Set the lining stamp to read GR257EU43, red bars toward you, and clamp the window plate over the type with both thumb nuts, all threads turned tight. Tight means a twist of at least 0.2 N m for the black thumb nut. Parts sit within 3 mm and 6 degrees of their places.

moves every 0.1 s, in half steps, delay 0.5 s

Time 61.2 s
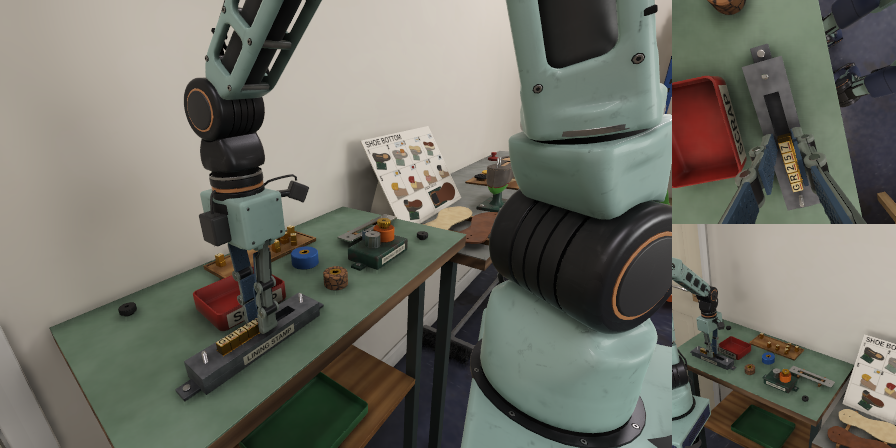C521 R472571351501600501574500433022e528446311

R495472615500446500500
R495482620500442500500
R495490620500440500500
R495494622500438500500
R494498621502440499500
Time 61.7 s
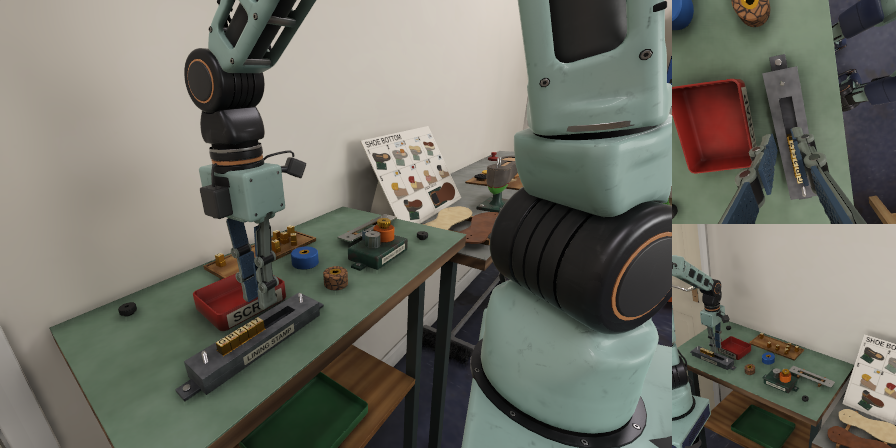C521 R472562360500600501584500446022e530446314

R495502622503440500500
R495508620501440502500
R495512620501442502500
R494516618501444502500
R495522605501448502500
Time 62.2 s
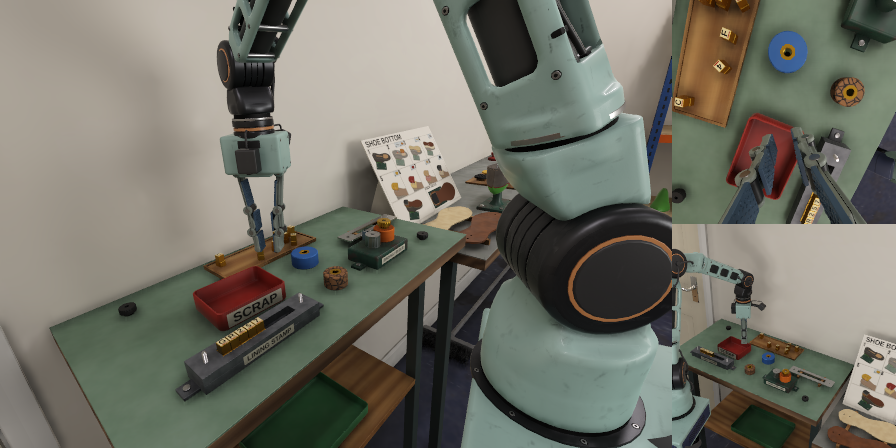C521 R471558389501600499600499492022e517451324

R497530584503458500500
R497532557503470500500
R496530528501486502500
R497522510501496502500
R500508503503498500500
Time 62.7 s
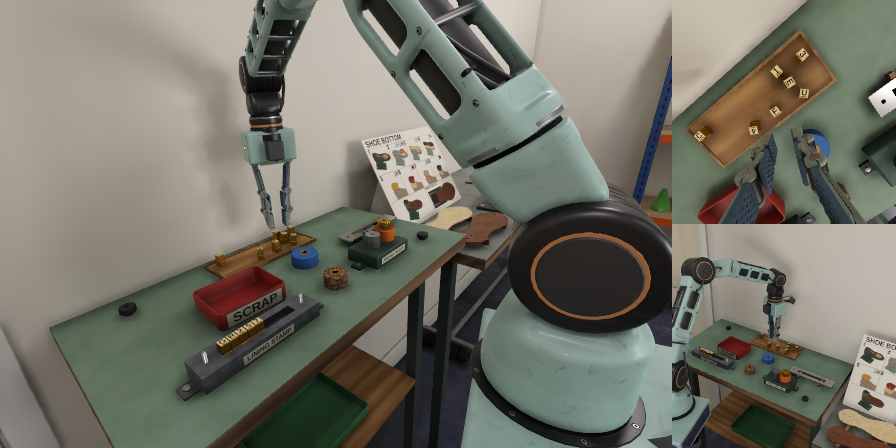C521 R470561426501600499586500550022e505468352

hold
hold
hold
R500512497
R500522497
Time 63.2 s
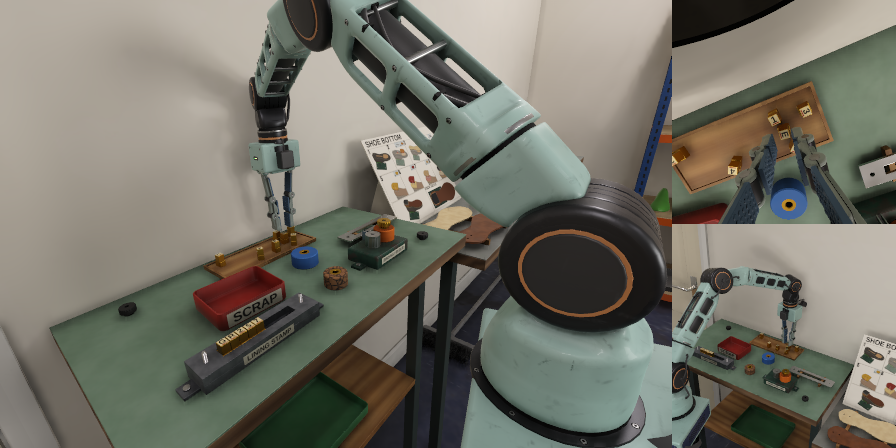C521 R470568437501600499575500566022e504474360

R500524500e490510500
R501518502
R500514500
R499508498500500500478
hold
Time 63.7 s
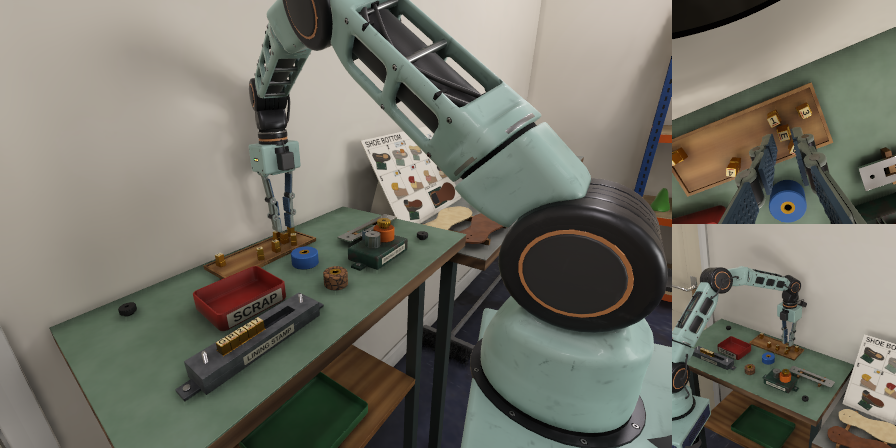C521 R470570436501600500575499566022e503474359

hold
R500500500
hold
hold
hold
